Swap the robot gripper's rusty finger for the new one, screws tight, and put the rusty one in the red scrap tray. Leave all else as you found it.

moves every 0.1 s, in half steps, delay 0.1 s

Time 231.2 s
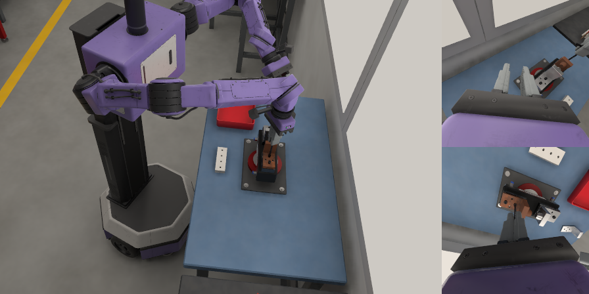C550 R559730454500600500448500586004e478666431 L579726505553558438424500435026e532693621

R497502500500346500500e503542473
R497502500500346500500
R497502500500348500500e506546478
R499502499500348500500
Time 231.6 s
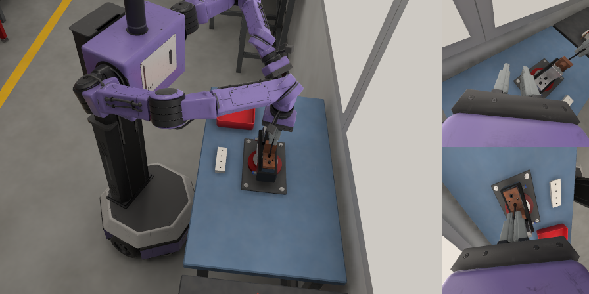C550 R558730454500600500401500512004e479673427 L579726505553558438424500435026e532693621

R497502497500348500500
R497502497500346500500e505544486
R497502497500346500500
R500502497500346500500
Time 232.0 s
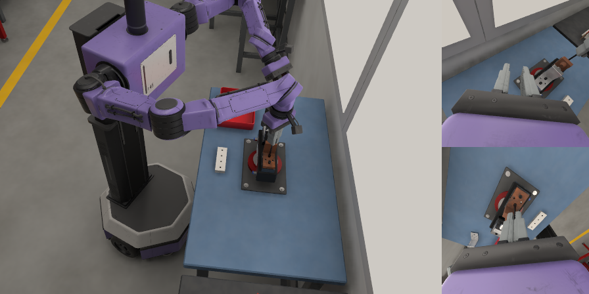C550 R558730454500600499428500430004e479679424 L579726505553558438424500435026e532693621

R500502497501356501500e507542495
R500502497500396500500
hold
hold
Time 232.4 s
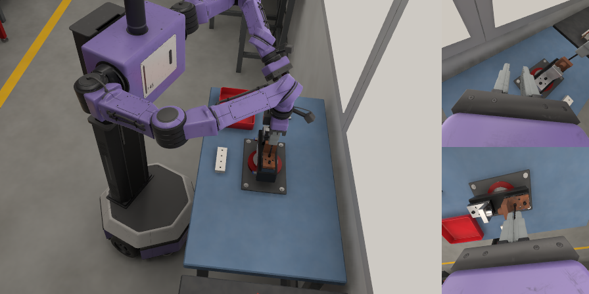C550 R558730453500600500496500400004e480686423 L579726505553558438424500435026e532693621

hold
hold
R500494500499506501500
R500488500499518501500
R500486500500560500500
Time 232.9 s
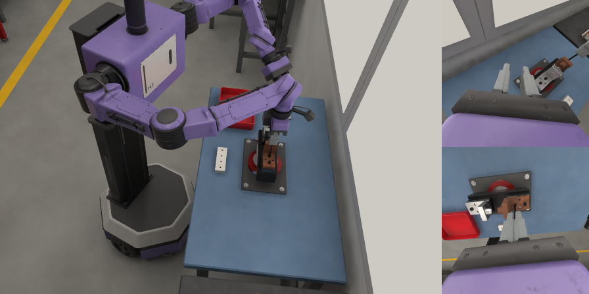C550 R558730453501600500499500400004e480687423 L579726505553558438424500435026e532693621

R499490501500602500500e496470504
R497496503500634500500e495464506
R500500503500646500500
R501500501500650500500e493458510
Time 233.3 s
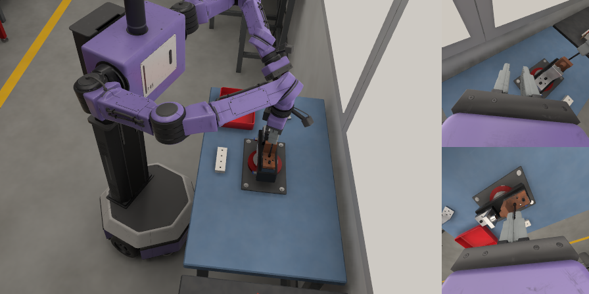C550 R558729454500600500452500412004e480682424 L579726505553558438424500435026e532693621

R501500501500652500500
R501498501500652500500e495464514
R501498501500652500500
R503498500500652500500
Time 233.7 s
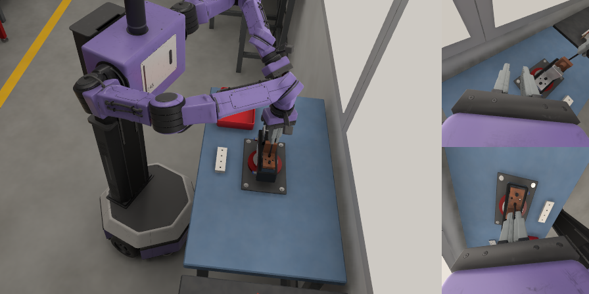C550 R558729454500600500402500481004e479675426 L579726505553558438424500435026e532693621

R501500499500652500500e497466519
R501500499500652500500
R501500499500650500500
R501500499500650500500e496466526
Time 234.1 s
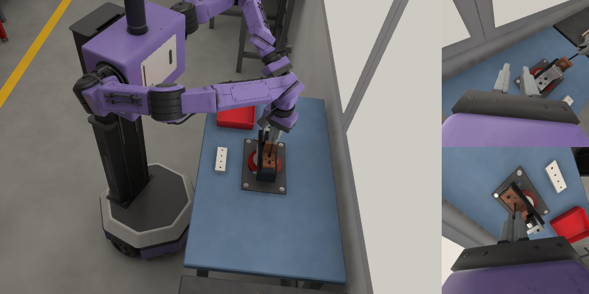C550 R558729454500600500424500565004e478669430 L579726505553558438424500435026e532693621

R500498497501652499500
R500500497500652500500
R500500497500652500500e496470529
R500500497500650500500
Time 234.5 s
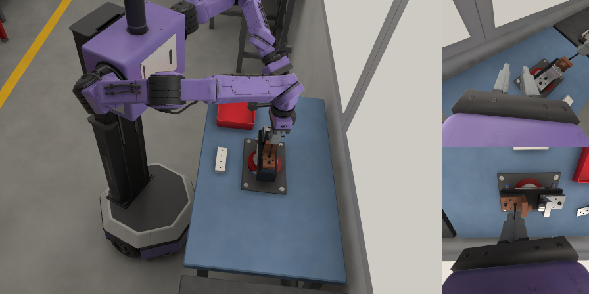C550 R558729453500600500502500600004e477663434 L579726505553558438424500435026e532693621

R499500499500650500500
R499500499500650500500
R499498499500652500500e496476537
R499498499500652500500
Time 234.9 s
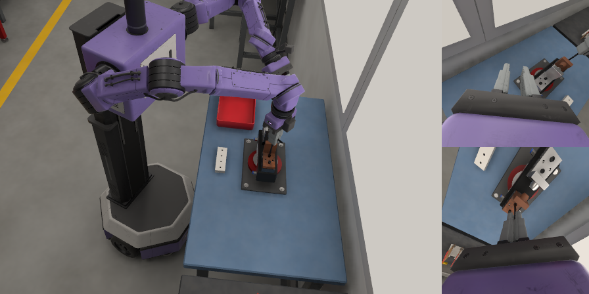C550 R558729453500600500579500561004e477658440 L579726505553558438424500435026e532693621

R499500499500652500500
R497500500500650500500
R497500500499642499500e498482541
R497504500499602499500
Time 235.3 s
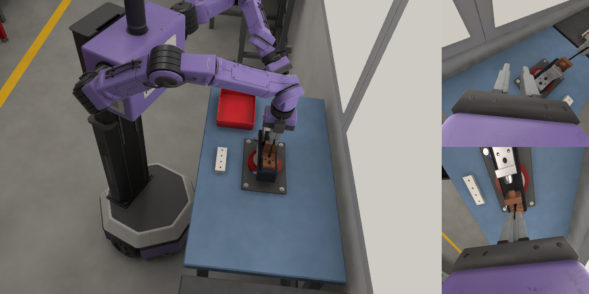C550 R558729453500600500597500477004e477654448 L579726505553558438424500435026e532693621

R499510499500546500500
R499510499500468500500
R501508499500406500500
R501502499500366500500
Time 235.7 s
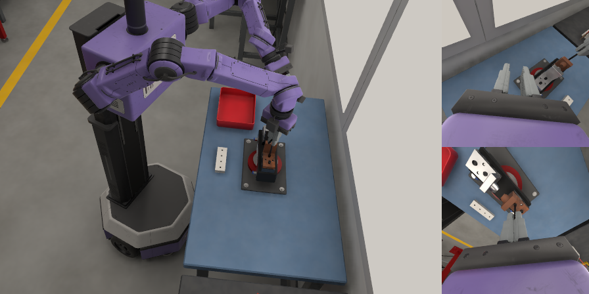C550 R558730453500600500582500443004e477653450 L579726505553558438424500435026e532693621

R501502499500352500500e503522455
R501502499501348501500
R503502500501348501500
R501502501501346501500e505530456
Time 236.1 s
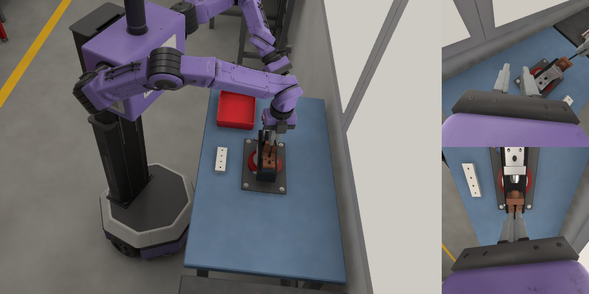C550 R558730453500600500598500520005e477656444 L579726505553558438424500435026e532693621

R501502501500346500500
R501502501500346500500
R500502500500346500500e504536460
R499502501501346501500
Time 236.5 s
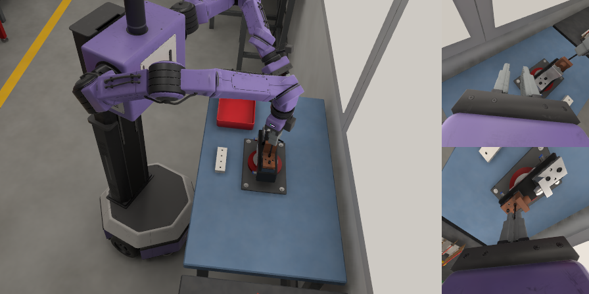C550 R559730453500600500545500589004e477660437 L579726505553557438424500435026e532693621

R499502501501346501500
R499502501501348501500e504538469
R499502501500348500500
R497502500500348500500
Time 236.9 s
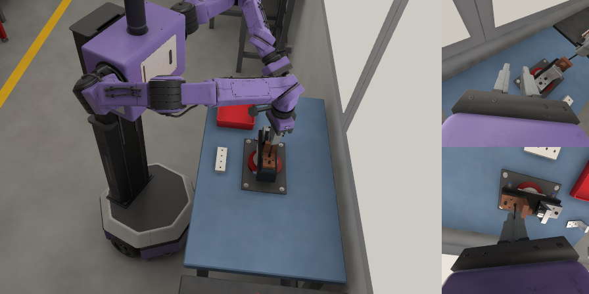C550 R559730454500600500459500591004e478666432 L579726505553558438424500435026e532693621

R497502500500346500500e503542473
R497502500500346500500
R499502499500346500500
R497502497501346501500e503544481
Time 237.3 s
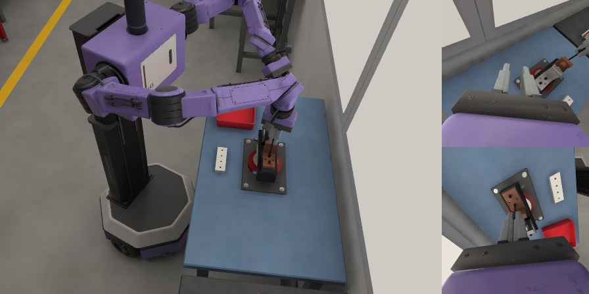C550 R558730454500600499403500525004e479672427 L579726505553558438424500435026e532693621

R497502497500346500500
R497502497500346500500
R499502499500346500500e502544486
R500502497500348500500
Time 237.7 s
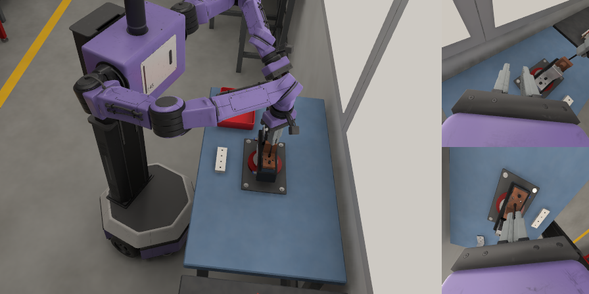C550 R558730454500600499420500440004e479679425 L579726505553558438424500435026e532693621

R500502497501348501500e508550494
R500502497501346501500
R500502497500354500500
R500502497500396500500
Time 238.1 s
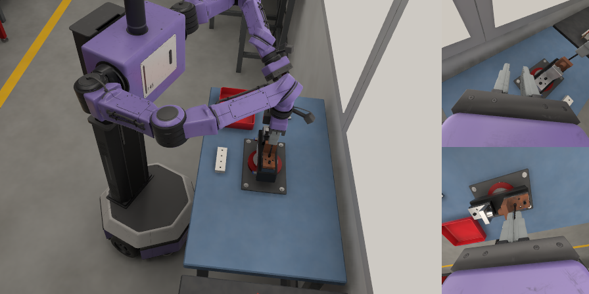C550 R558730453500600500497500400004e480686423 L579726505553558438424500435026e532693621

R499502499500444500500
hold
hold
hold
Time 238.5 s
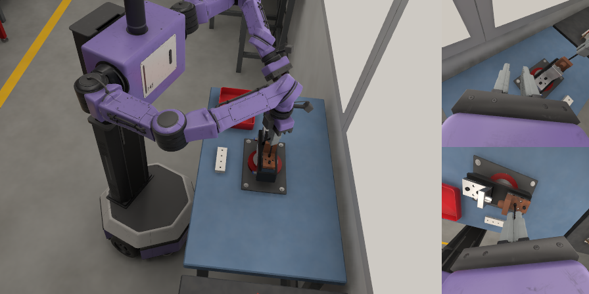C550 R558730453500600500542500409004e480689423 L579726505553558438424500435026e532693621

hold
R500494500500508500500e503504503
R500488500500514500500e499494501
R500480500500514500500e502490504
R499474499 L499500499
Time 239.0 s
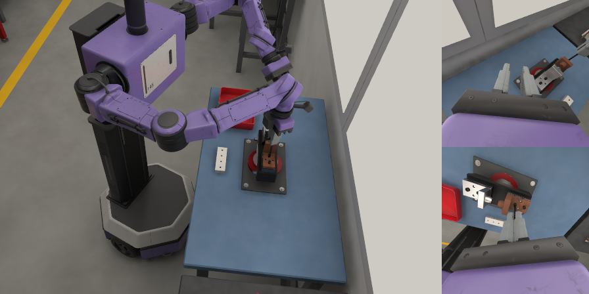C550 R558730453500600500539500408004e480689423 L579726505553558438424500435026e532693621

R497462497499504499500 L495500490506502500500
R492450490497502497500 L492504476513506501500
R482440475492500490500 L485506451526514502500
R468440455486498482500 L476510428538520505500
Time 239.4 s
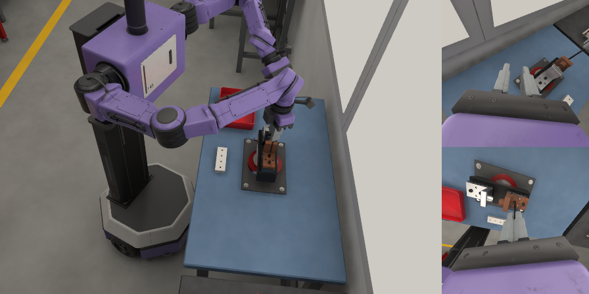C550 R557724453501600499535499406004e480685423 L578726504552559439423502436026e534692620

R448448429479498473500e429486420 L467512403550528507500
R433460407473496465500e409500404 L460514386559534510500
R422470395467496459500e386514397 L455514376563540511500
R416474390465496458500e376524404 L454514375562544512500
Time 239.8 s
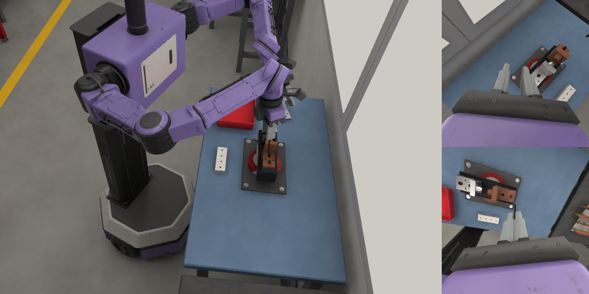C550 R550715443515598489535484408004e470682412 L574728490542576450415514450026e545684601

R414476390464496457500 L453512376559546515500
R414474390461498457500 L451512378555548520500
R414474390461498457500 L453510379552550523500
R415472391461498457500e345542457 L453510382549550526500
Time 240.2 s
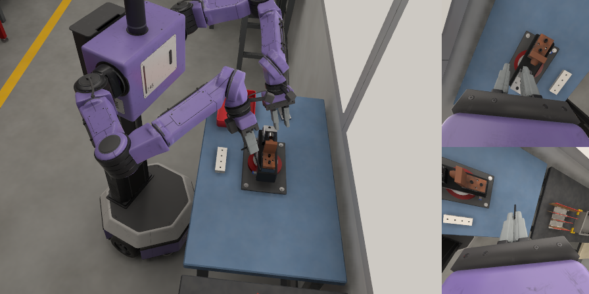C550 R536710424540586470530456415004e447687397 L567731469524593472404518480026e548675568

R421474399465498461500 L459512393541546523500
R429476412470498465500 L466514410532538521500
R446482435476498473500 L476516438521528516500
R462486458482498481500 L485514463512518511500
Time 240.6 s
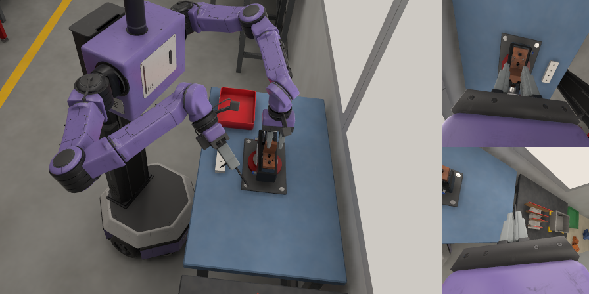C550 R523706407559566454517434427004e421693391 L559733450505600495401505510026e538675535

R481492480 L495508482
hold
hold
hold
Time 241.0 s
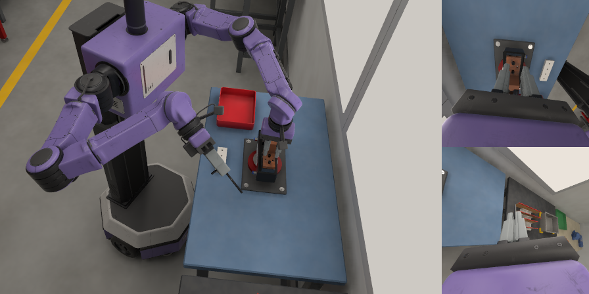C550 R518704401565557450512427432004e410694391 L557735445500600500402500517026e532679525

L500500500
hold
hold
hold
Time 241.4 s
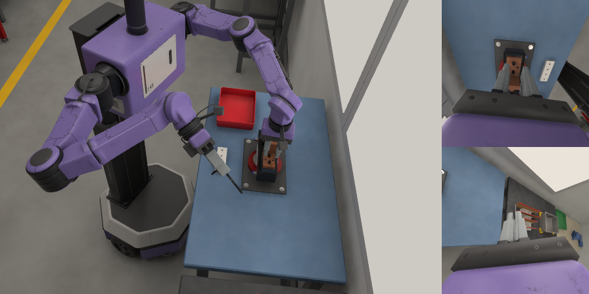C550 R518704401565558450512428432004e410694391 L557735445500600500402500518026e532679525

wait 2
L501512501500500500496
L501526501500498500500
L503548503501496501500
L506560503
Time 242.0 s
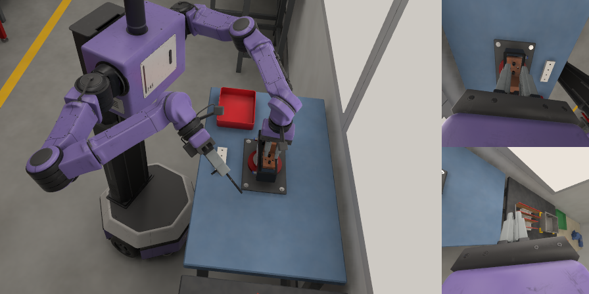C550 R518704401565558450512428432004e410694391 L557736445500600500402500517022e533680525

L506564503500496500500
L504554501
R500498500499500499500 L501540501
L500524500
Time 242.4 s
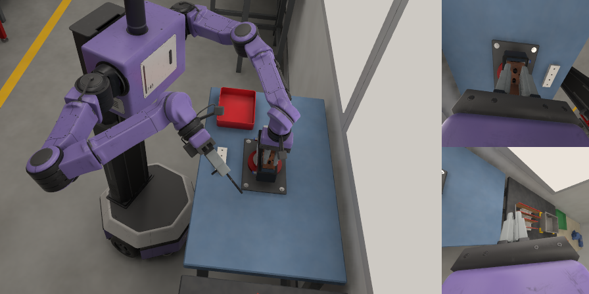C550 R518704401565558450512428432004e410694391 L558747445500600500401500515022e534685525

L499514501
hold
hold
hold
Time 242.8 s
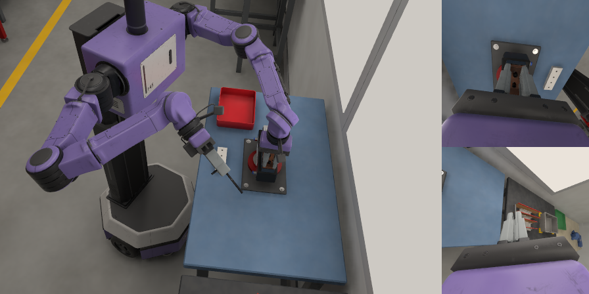C550 R518704401565557450512427433004e410694391 L558749445500600500401500515022e534686525

L500504500501500501500
L500504500501500501478
hold
hold
hold
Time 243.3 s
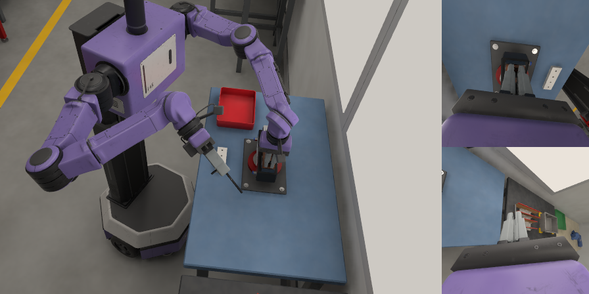C550 R518704401565557450512427433004e410694391 L558749445500600500401500515009e534686525

hold
hold
L503500500500478500500
L504498501500460500500
L504492501500462500500
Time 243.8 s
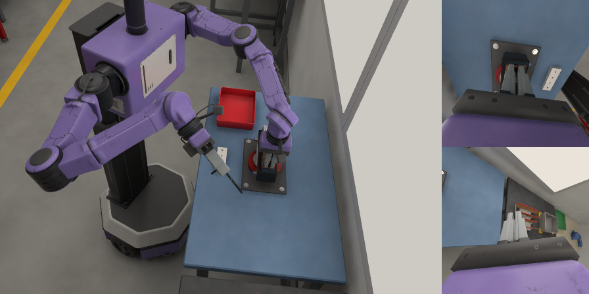C550 R518704401565557450512427433004e410694391 L558749445500600500400500509008e534686525

L503484500
L501464501
L501446501
L502428510
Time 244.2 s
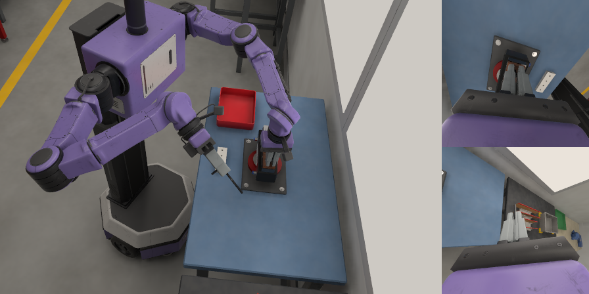C550 R518704401565557450512427433004e410694391 L559746445500600500400500496008e534685525

L504420520500498500500
L511428542
L518444567501496501500
L526466596501494501500
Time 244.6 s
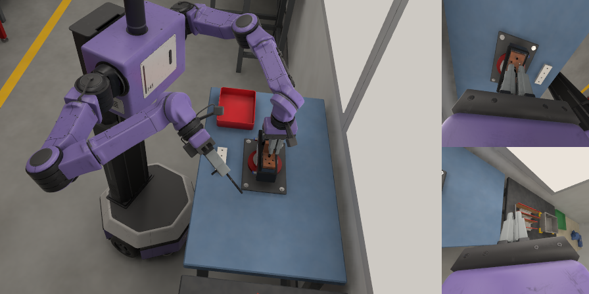C550 R518704401565557450512427433004e410694391 L560734449500600500400500495008e535678529

L533484619501492501500
L536502630
L537512635501494501500
L537524633501492501500
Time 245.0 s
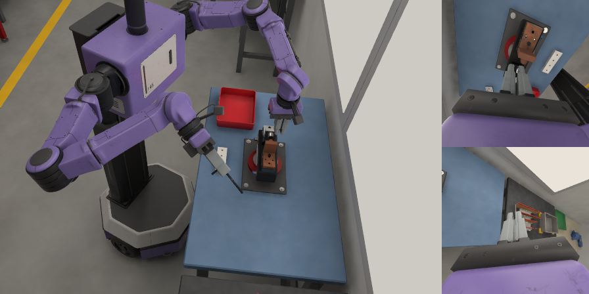C550 R518704401565557450512427433004e410694391 L565731468500600500400500491008e543673547

L535534631501492501500
L535544628501492501500
L535550628501494501500
L536554627501492501500
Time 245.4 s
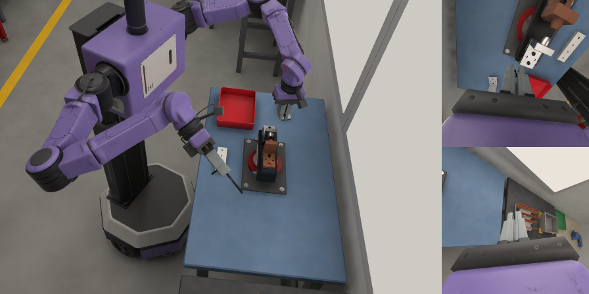C550 R518704401565557450512427433004e410694391 L571736490500600500401500487008e548673568

L535556626501492501500
L535556626
L533556624501494499500
L535556623501494499500
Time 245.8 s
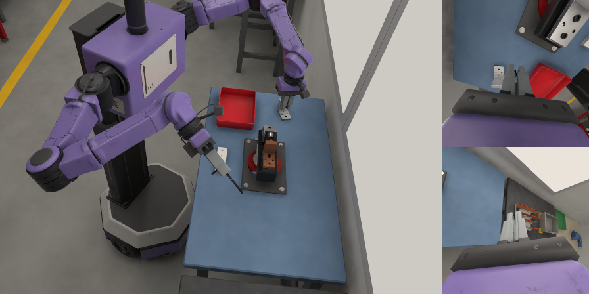C550 R518704401565557450512427433004e410694391 L578746512500600500401500483008e548677587

L533556619500492500500
L529554605501494501500
L521552587501494501500
L516544560
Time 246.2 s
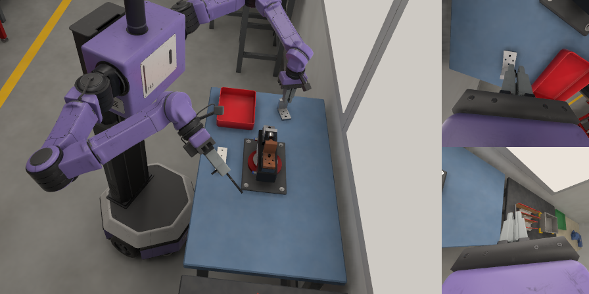C550 R518704401565557450512427433004e410694391 L583755531500600500402500479008e544682602

L510534536
L505520515
hold
hold
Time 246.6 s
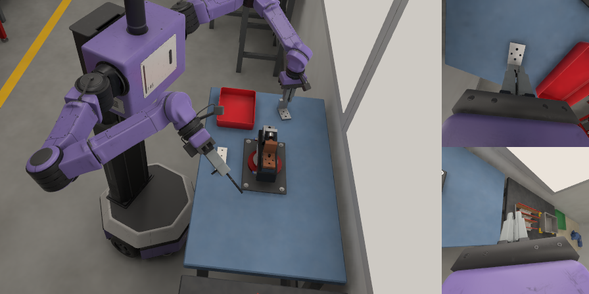C550 R518704401565557450512427433004e410694391 L585761537500600500402500478008e542685606

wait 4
L500508500
L501518499
L501536496
L503546494499500499500
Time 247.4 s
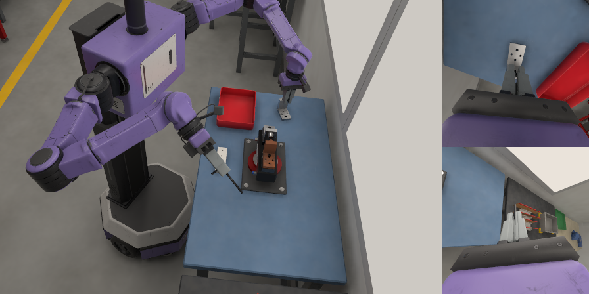C550 R518704401565557450512427433004e410694391 L585762537500600501402500478008e542686606

L500552494
L501548496
L500538497
L501528499
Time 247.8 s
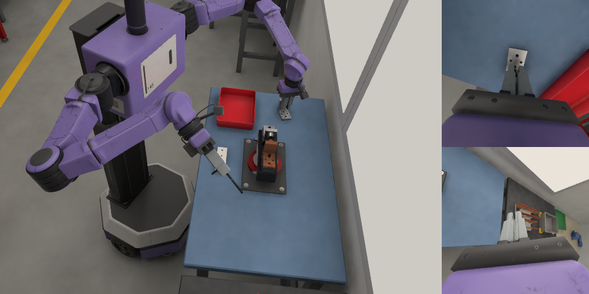C550 R518704401565557450512427433004e410694391 L585771536500600500402500478008e544688604

L500520500
L500514500
L500508500
hold
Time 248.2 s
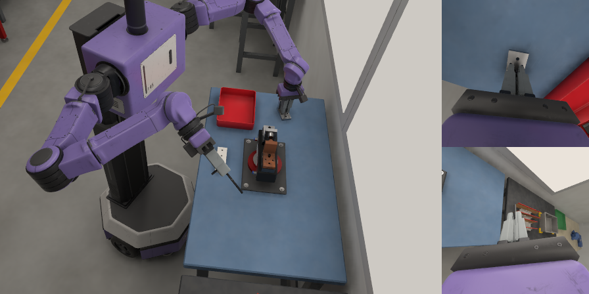C550 R518704401565557450512427433004e410694391 L585775536500600500402500478008e544690603

hold
hold
L500506500
L500510500500500500514
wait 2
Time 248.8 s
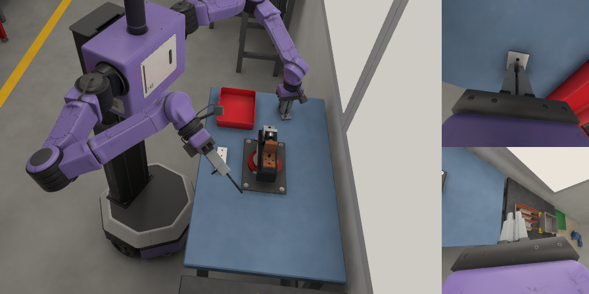C550 R518704401565557450512427433004e410694391 L585776536500600500402500478010e545690603

hold
hold
L500494500
L500484500
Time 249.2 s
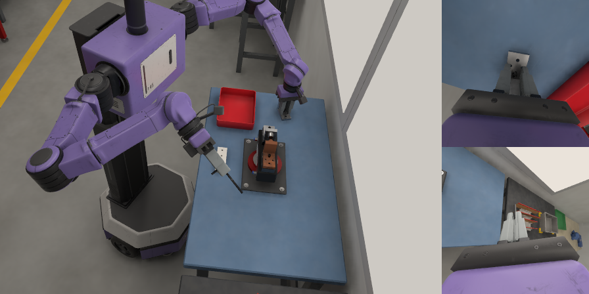C550 R518704401565557450512427433004e410694391 L585776536500600500402500478022e545690603

L499466499
L497446497
L494428486500502500500
L490416469500504500500
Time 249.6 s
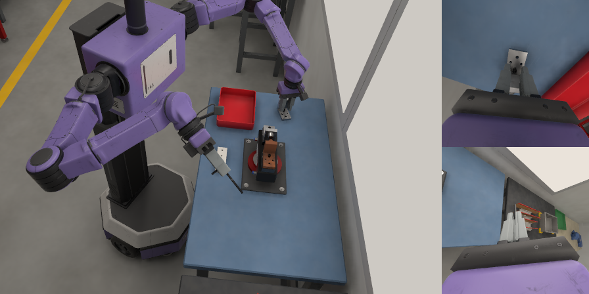C550 R518704401565557450512427433004e410694391 L585770536500600500402500478022e544689604

L481416443500506500500
L475422421500510500500
L468432401501512501500
L464438387501514501500
